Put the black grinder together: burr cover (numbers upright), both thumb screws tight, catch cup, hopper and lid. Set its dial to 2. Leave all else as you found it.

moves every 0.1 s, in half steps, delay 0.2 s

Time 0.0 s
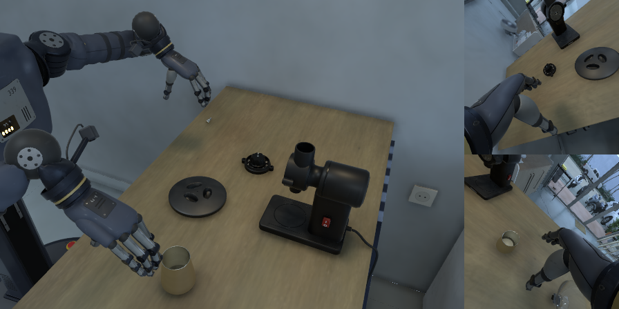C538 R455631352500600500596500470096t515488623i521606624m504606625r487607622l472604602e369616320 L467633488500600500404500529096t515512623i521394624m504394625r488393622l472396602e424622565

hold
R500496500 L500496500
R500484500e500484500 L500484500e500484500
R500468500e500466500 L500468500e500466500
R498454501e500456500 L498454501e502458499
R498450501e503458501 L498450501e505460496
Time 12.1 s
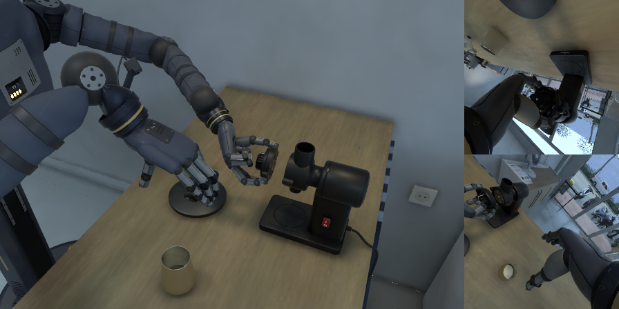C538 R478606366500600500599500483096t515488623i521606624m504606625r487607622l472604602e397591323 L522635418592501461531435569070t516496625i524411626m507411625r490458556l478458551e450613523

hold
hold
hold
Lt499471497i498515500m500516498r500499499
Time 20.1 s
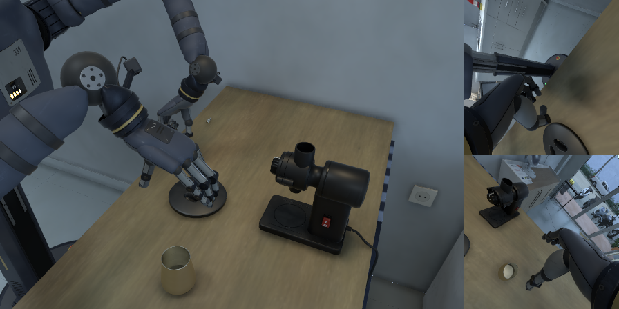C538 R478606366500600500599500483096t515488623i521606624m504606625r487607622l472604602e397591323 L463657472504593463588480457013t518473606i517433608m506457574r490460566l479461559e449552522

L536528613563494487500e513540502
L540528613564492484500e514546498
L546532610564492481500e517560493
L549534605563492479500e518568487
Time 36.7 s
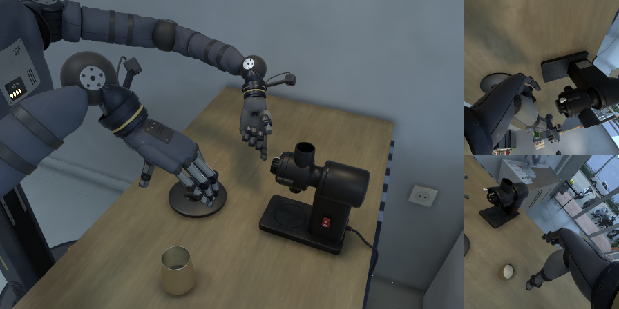C538 R478606366500600500599500483096t515488623i521606624m504606625r487607622l472604602e397591323 L522635437509502400504400498049t517495622i514406624m506456574r490460566l479461559e451602529

Lt499503499
hold
L498500498497492505500t499491501i499509501
L495502495490476514500t499487501i499511501
L493502493485466519500t500485501i500512501
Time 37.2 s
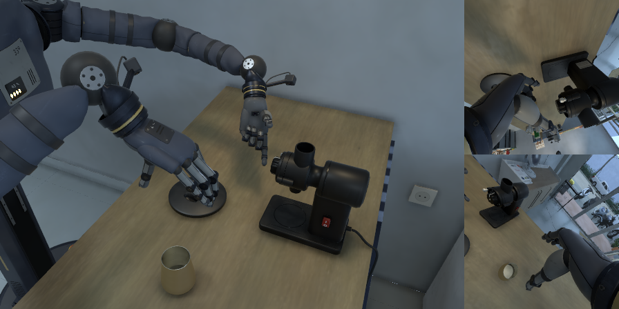C538 R478606366500600500599500483096t515488623i521606624m504606625r487607622l472604602e397591323 L522635437509502400504400498072t516512623i515395624m506456574r490460566l479461559e451602529

L490500492483462519500t500488500i500513500
L490500492483462521500t500488500i500513500
L492502489483462521500t500487500i500512500e494488521
L494500489483462521500t500488500i500512500e499476516
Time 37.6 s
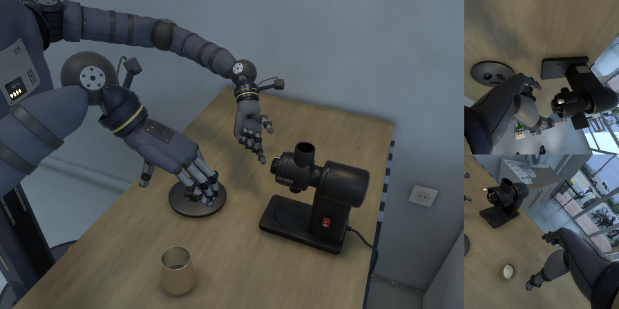C538 R478606366500600500599500483096t515488623i521606624m504606625r487607622l472604602e397591323 L522635435531496405515402510048t515496624i515410625m506456574r490460566l479461559e449603534

L494500489483462521500t500490500i500512500
L494500489485466519500t500491500i500512500
L494498491488474514500t500491500i500510500
L494500491490478514500t500491500i500505500
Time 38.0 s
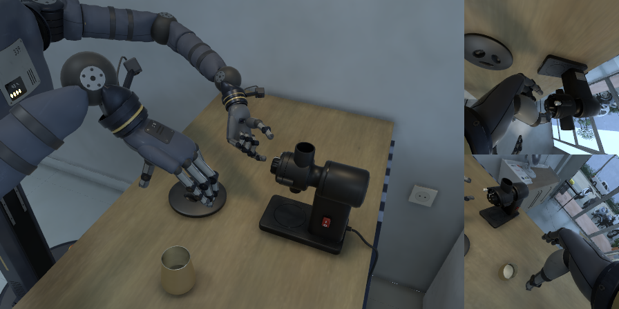C538 R478606366500600500599500483096t515488623i521606624m504606625r487607622l472604602e397591323 L521635433558492419525407527025t515482624i515426625m506456574r490460566l479461559e449599537

L494500489490480514500t500499499i500503499
L490500488490484514500t500499500i500502500
L495498493492482512500t500498499i500503499e516380430
L502498500494478509500t501490498i501509498m500500498r500500498l500500499
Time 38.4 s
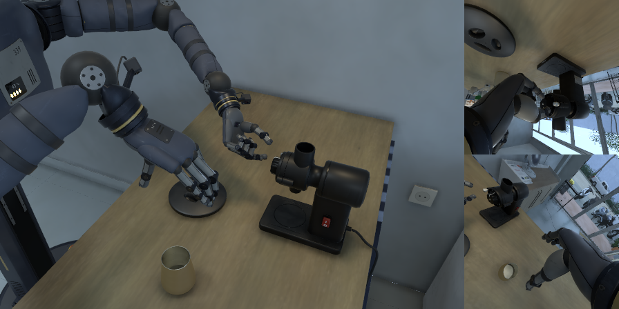C538 R478606366500600500599500483096t515488623i521606624m504606625r487607622l472604602e397591323 L521635432572492431528413540011t515472624i515435625m506456574r490460566l479461559e452586534

L505500503494476509500t500498500i500500501m499500500r500500501l500501500
L501500496490474514500t500499500i500501500m499500500r500499500e501458451
L500500490487468519500t499503501i499496501m500500501r500500501l500500501e501468449
L508500486489472516500t500501501e501482459
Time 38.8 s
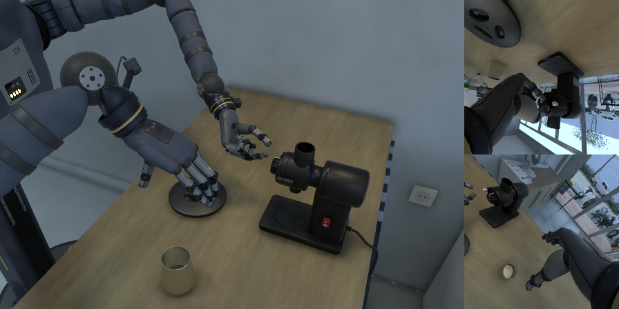C538 R477606366500600500599500483096t515488623i521606624m504606625r487607622l472604602e397591323 L521635431582494443528418549004t515467623i516441624m506456573r490460565l479461559e454566521

L514500485494484511500e503498471
L512498490497492505500e502504487
Li500499500e501502496
hold
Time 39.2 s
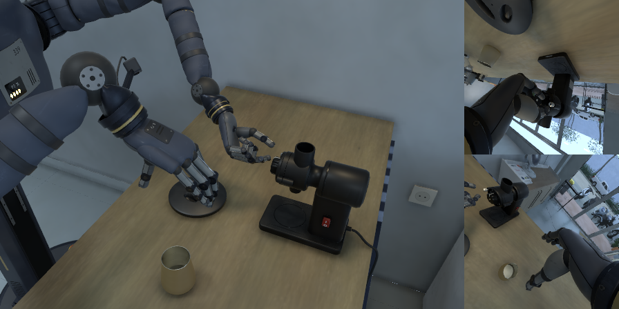C538 R477606366500600500599500483096t515488623i521606624m504606625r487607622l472604602e397591323 L523635429591499459527425560008t515470624i515438625m506456574r490460566l478461560e455562513

hold
hold
hold
hold
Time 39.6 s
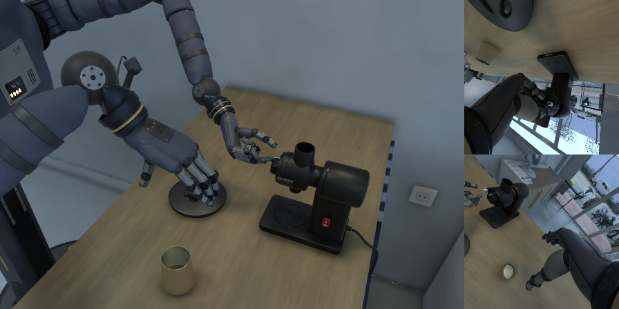C538 R478606366500600500599500483096t515488623i521606624m504606625r487607622l472604602e397591323 L523635429592500460526425561008t515470625i515437625m506456574r490460566l478461560e455562512

hold
L509502496
L521504492
L527504489e506528499
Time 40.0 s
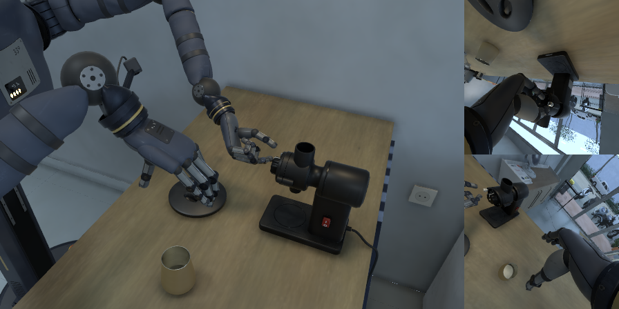C538 R478606366500600500599500483096t515488623i521606624m504606625r487607622l472604602e397591323 L524635428592500460526425561008t515470625i515437625m506456574r490460566l478461560e455562512

L525502490500500502500
L513502496
L504498499
hold
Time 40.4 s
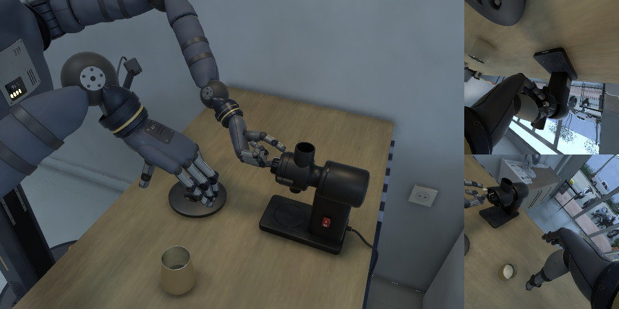C538 R478606366500600500599500483096t515488623i521606624m504606625r487607622l472604602e397591323 L529636426592500460527425561008t515470625i515437625m506456574r490460566l478461560e456567511

hold
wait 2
L500500498
L499500496
hold
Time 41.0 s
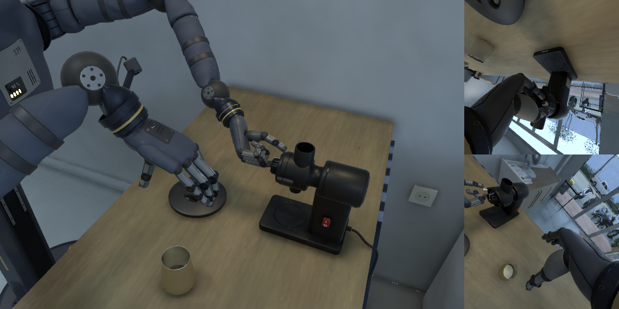C538 R478606366500600500599500483096t515488623i521606624m504606625r487607622l472604602e397591323 L529636426592500460527425561008t515470625i515437625m506456574r490460566l478461560e456567511

hold
hold
L500500500498500500500t500494500i500504500
L500500500496500501500
L500500502498500500500t500497500i500505500
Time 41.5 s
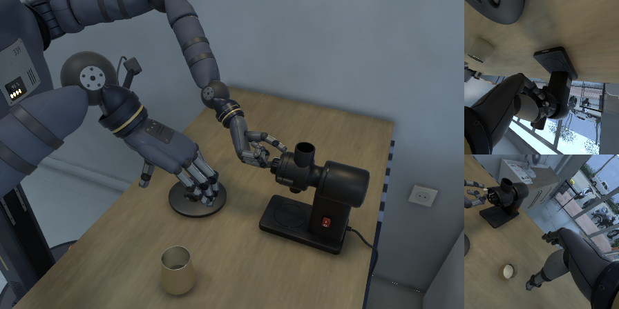C538 R478606366500600500599500483096t515488623i521606624m504606625r487607622l472604602e397591323 L529636426592500460527426561008t515470625i515437625m506456574r490460566l478461560e456567511

L498500500506500497500t500500499i501505500
L498502498521500492500i500505500
L499500496534500486500i500505500e488444433
L500498498541500480500i500505500e487454437
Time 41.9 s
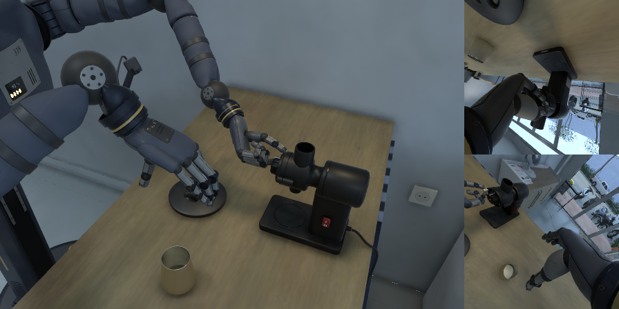C538 R478606366500600500599500483096t515488623i521606624m504606625r487607622l472604602e397591323 L529636426592500460526424559003t515468625i516443626m506456574r490460566l478461560e456567511

L500498500543500480500t500496499i500503499e489470451
L502498502545500480500t500491498i501507497m500500498r500500498l501500498e491482459
L502498502549498479500t501487497i502511495m500500497r500500497e491488459
L502498502551498477500i502510495m500500497r500500497l501500497e492494457
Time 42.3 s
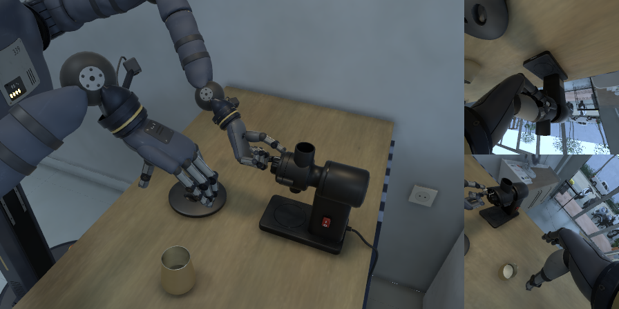C538 R477606366500600500599500483096t515488623i521606624m504606625r487607622l472604602e397591323 L529636426591500459515407533002t515468624i516446626m506456574r490460566l478461560e454558499

L500496502560500473500m500500497r500500497e491496449
L500496502573500467500i502511495m500500497r500500497l501500497e489506441
L500500500583498463500t501491497m500500497r500500497e493528440
L500500500585498463500e499546449
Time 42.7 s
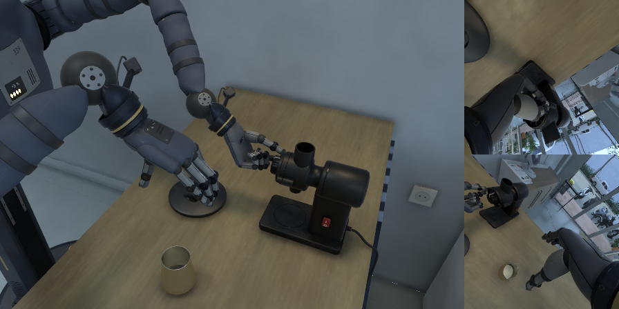C538 R478606366500600500599500483096t515488623i521606624m504606625r487607622l472604602e397591323 L529636426591500459496400492000t515465624i516444626m506456570r490460562l479461557e452557489

L500500500585500463500m500500497r500499497l500500498e501556457
L498500500585500463500e502568465
L498498500562498473500e502556477
L498498500528498487500m500500497r500499498l500499498
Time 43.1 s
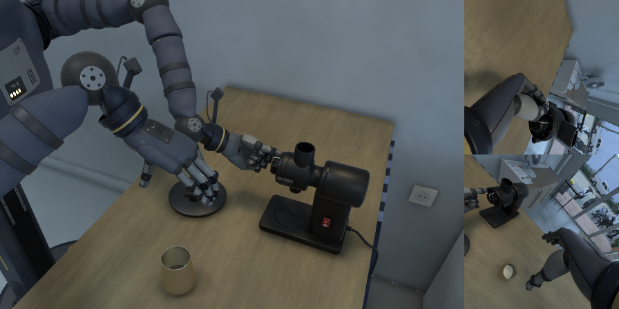C538 R478606366500600500599500483096t515488623i521606624m504606625r487607622l472604602e397591323 L529636426591500459471429435000t515466624i516444626m506456567r490460559l479461554e451565478

hold
hold
Lt500492497m500499499
L498498500502500498500t500496499i501506498e503508506
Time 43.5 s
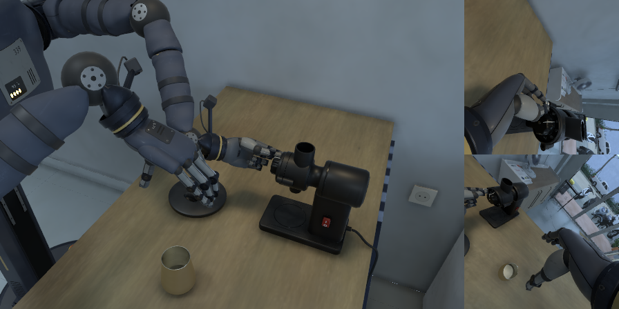C538 R478606366500600500599500483096t515488623i521606624m504606625r487607622l472604602e397591323 L529636426592501460466447422001t515466624i516444626m506456564r490459557l479460552e452572475

L498498500498500500500t500501500i500499500m500500501e507510517
L498500500466500516500t500502500i500499500m500501501e523520563
L498502500432500530500t501503500i500498500e533540618
L498500502417500535500t500504500i499497499e528564635
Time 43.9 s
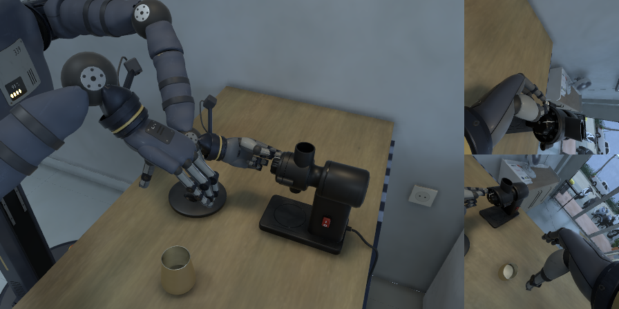C538 R478606366500600500599500483096t515488623i521606624m504606625r487607622l472604602e397591323 L529636426592501460467444424002t515466624i516442626m506455564r490459557l479460552e452573477

L503498504413500536500t500502500
L502498502413502536500t499500500i499495500m500500502r500501502l500501502
L500498498413502536500t500499500m500499504
L496502499415502537500m500500504r500501506l500501505
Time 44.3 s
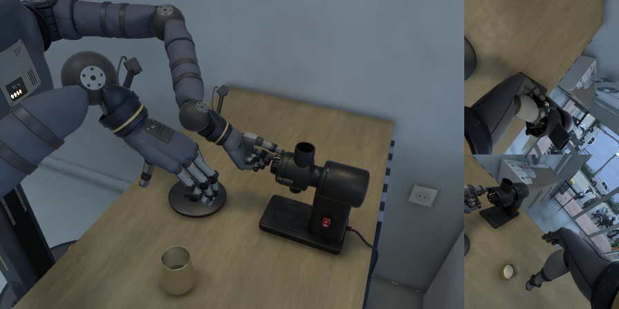C538 R478606366500600500599500483096t515488623i521606624m504606625r487607622l472604602e397592323 L530636426592500461489405472007t515470624i516440625m506456564r490459557l479460552e457583501

L498502500413502538500r500500504
L498504500413502538500m500500502r500500503
L498504500419502535500m500500502r500500502l500500502
L498502498449502521500m500500502
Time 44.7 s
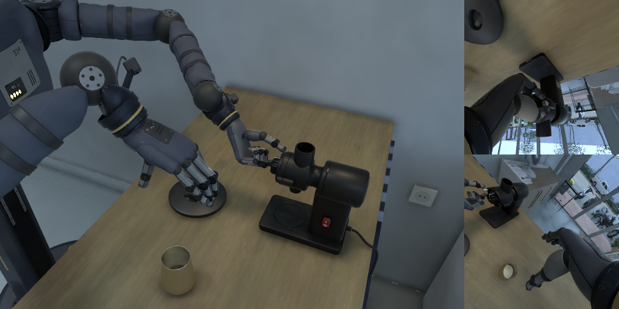C538 R477606366500600500599500483096t515488623i521606624m504606625r487607622l472604602e397592323 L529636426592500461515408536008t515469624i515437626m507456569r491460562l478461557e456592519

L498500498481502507500m500500502r500500502l501500502
Lm500500502r500500502
Lm500500502
Lm499500502l500500501
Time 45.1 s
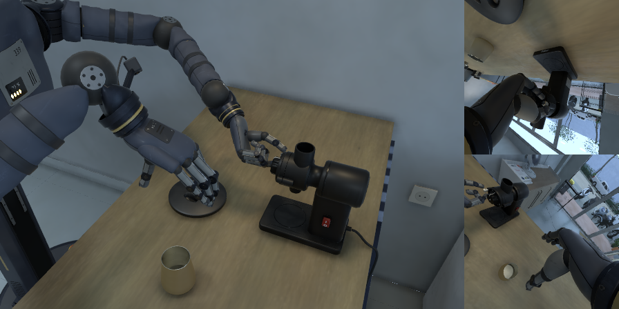C538 R478606366500600500599500483096t515488623i521606624m504606625r487607622l472604602e397592323 L529636426592500460527426562008t515469624i515437626m507456571r491460564l479461559e453599526

hold
Lm500500502
L498502500
hold
hold
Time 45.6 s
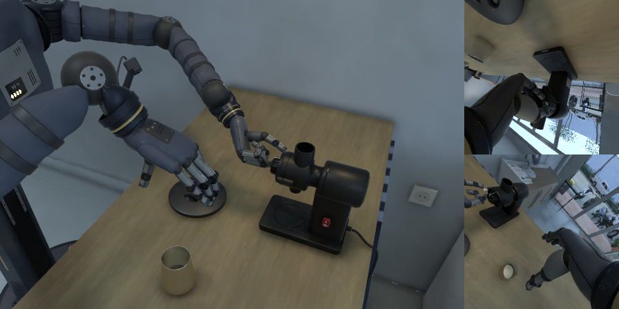C538 R478606366500600500599500483096t515488623i521606624m504606625r487607622l472604602e397592323 L529636426592500460527426561007t515469624i515437626m506456573r491460566l479461560e453599526

hold
L500500500498500500500t500497501i501507500
L500498498
Lt500501500i501507499
L500498498508500497500i501507499
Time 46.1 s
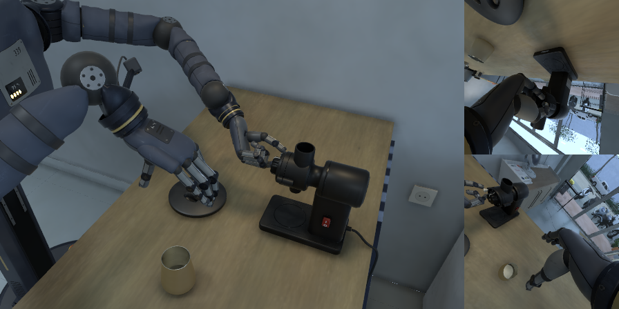C538 R478606366500600500599500483096t515488623i521606624m504606625r487607622l472604602e397592323 L529636426592500460527426562007t515469624i515438626m507456574r491460566l479461560e453600526

L500500498538500485500
L500500500568500470500t500497499i500501499
L500498500583500463500t500492499i501504498m500500499r499500499l500500499
L500498500585500463500t501488497i502509496m500500497r500500497l500500497
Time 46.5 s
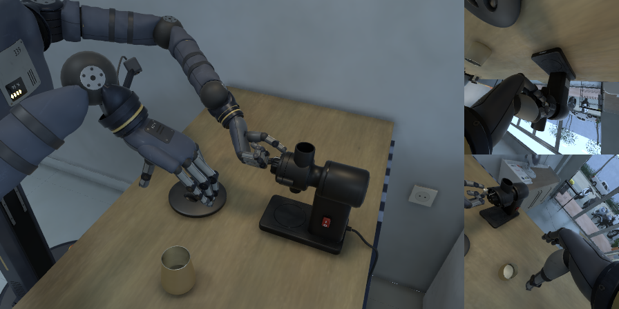C538 R478606366500600500599500483096t515488623i521606624m504606625r487607622l472604602e397592323 L529636426592500460523418553004t515470624i516445626m507456574r491460566l479461560e454597524

L498500500585498463500t500488497i502511496r500500497l501500497
L498500500585498463500m500500497r500500497
L498500500585498465500m500500497r500500497l501499497
L498500500585498465500m500500497
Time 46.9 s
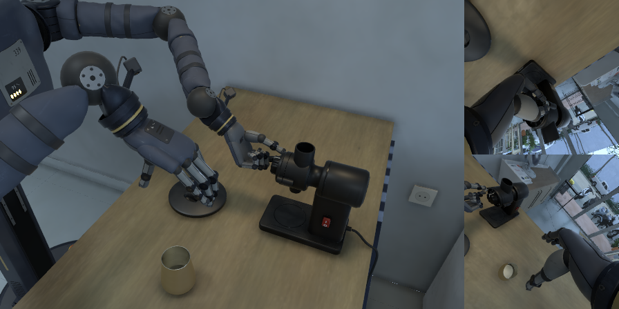C538 R478606366500600500599500483096t515488623i521606624m504606625r487607622l472604602e397592323 L529636426591499459497400494001t516467624i517445625m507456572r490460563l479461557e457587510

L500500500585500463500m500500497r500500497l500500498e493520426
L498500498579500464500m500500497r500499497l500500498e491542447
L498500498549498479500
L498502498519498493500m500500497r500499498l500499498
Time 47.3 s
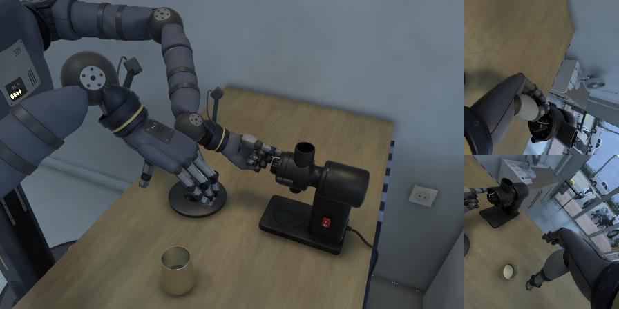C538 R478606366500600500599500483096t515488623i521606624m504606625r487607622l472604602e397591323 L529636426591500459472428436001t516466624i517445625m507456568r490460560l479460554e457585494

hold
Lt499492498i501510497m500500497r499499499
Lt499494498i501508497
L498500498500500500500t500498499i501503499m500500501r500499500
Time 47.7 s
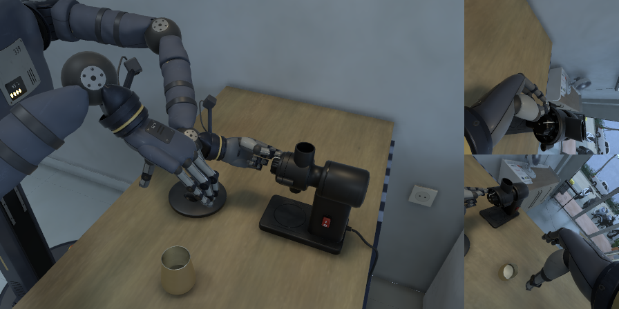C538 R478606366500600500599500483096t515488623i521606624m504606625r487607622l472604602e397591323 L529636427592500460466448422001t516466624i516445625m507456565r491459557l479460552e456588489

L500500498496500501500t500501500i500499500r501501501
L500500498466500514500t500502500i500498500
L498500500432500530500t500503500i500497500
L501500504417502537500t500503500
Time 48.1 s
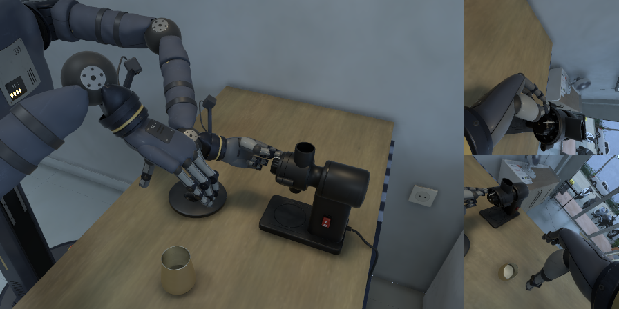C538 R478606366500600500599500483096t515488623i521606624m504606625r487607622l472604602e397591323 L529636426592500460466447422002t516467624i516444626m507456565r490459557l479459552e456588489

L501500504415502537500t500501500
L500500502415500537500i499497500m500500502r500500502l500501502
L500500500413500538500t499499500i499497500m500502504r499500504l501502503
L500502500413502538500i499497500m500502504r499501504l500501505
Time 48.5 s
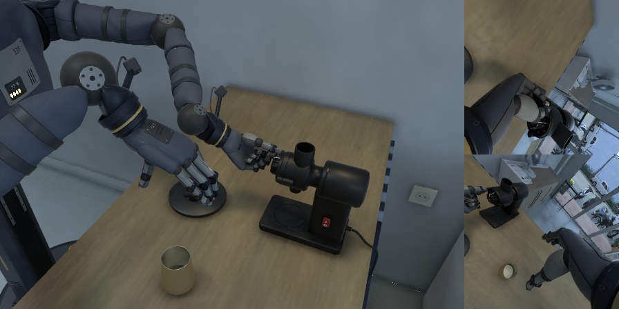C538 R477606366500600500599500483096t515488623i521606624m504606625r487607622l472604602e397591323 L529636426592500460485408465006t516470624i517441626m507456565r491460558l479459552e457590504

L500502502413502538500m500502504
L498500500413502538500m500500502r500500502l500500502
L500500502421500534500m500500502r500500502l500500502
L500500502451500521500r500500502
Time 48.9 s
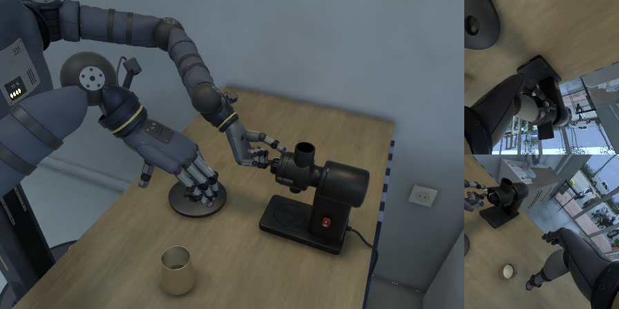C538 R477606366500600500599500483096t515488623i521606624m504606625r487607622l472604602e397591323 L529636426592500460513405528006t515469624i516438626m507458570r490460562l479461557e454599519

L500502502481502507500m500499502r500500502l500500502
hold
Lr500499502
L500500500t500497500i500505500m499499502
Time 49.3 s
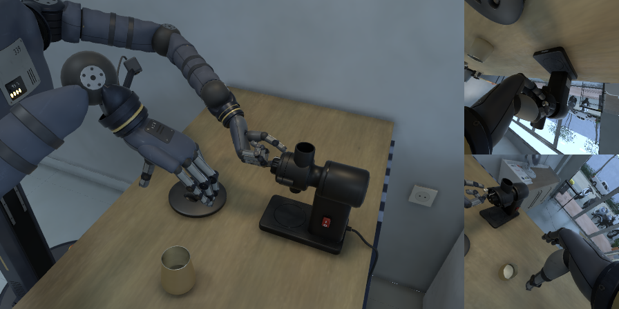C538 R478606366500600500599500483096t515488623i521606624m504606625r487607622l472604602e397591323 L529636426592500460527426561006t515469624i515437626m507458572r490460564l478461559e452605526

Lt500496500i501506500
L498498498498500500500t500496500i501506500
Lt500501500i501506500
L500500498508500497500i501506500
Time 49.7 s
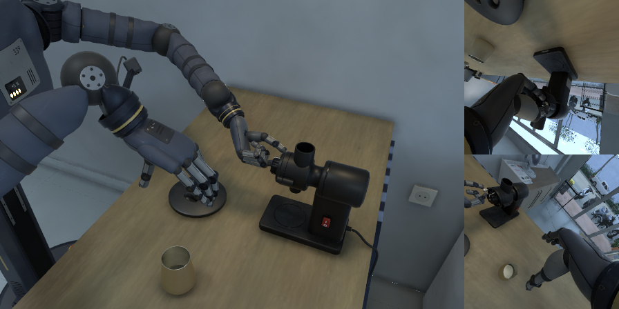C538 R478606366500600500599500483096t515488623i521606624m504606625r487607622l472604602e397591323 L529636426591500460527426561004t515467624i516441626m506456574r490460566l478461559e452604526

L500500498538500483500t500496499i500503499
L500500498568500470500t500490498i500506497m500500497r500500498l501500498
L500500498583500463500t500491498i500504497r500500497
L500498498587500462500t500490497i501504497m500500497l501500497
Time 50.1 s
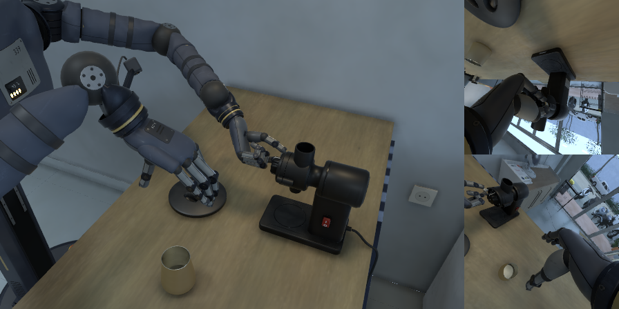C538 R478606366500600500599500483096t515488623i521606624m504606625r487607622l472604602e397591323 L529636426591500460523418553003t515468624i517445627m506456575r490459566l478461559e452603524

L500498498585498463500t499489497i501506497m500500497r500500497
L498500498585498463500i501508497m500500497r500500497l501500497
L498502498587498462500t498489497i502510497m500500497r500500497
L498502498587500464500i502511496m500500497r500500497l500500498
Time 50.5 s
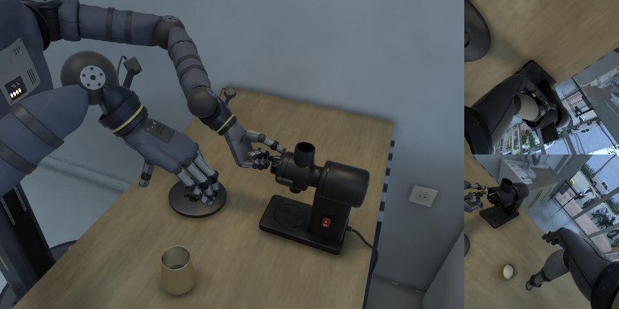C538 R478606366500600500599500483096t515488623i521606624m504606625r487607622l472604602e397591323 L529636426591500459497400494001t517466624i516445625m506456571r490460563l479461557e456594512

L498502498587500464500t498488496m500500497r500500497l500500498
L498502498579498466500m501500497l500499498
L497502496549498477500m501500497r500499498
L497502496519500493500
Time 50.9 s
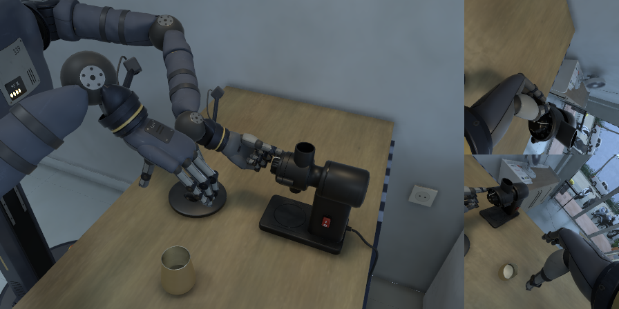C538 R477606366500600500599500483096t515488623i521606624m504606625r487607622l472604602e397591323 L529636427591500459472428436000t517466624i516445626m506456567r490460559l479461554e457589496

Lt497490497m500499498r499499498l500499499
hold
Lt498493498i502509497r500499499
L498504498502500500500t499497499i500503499m500501500r500500501
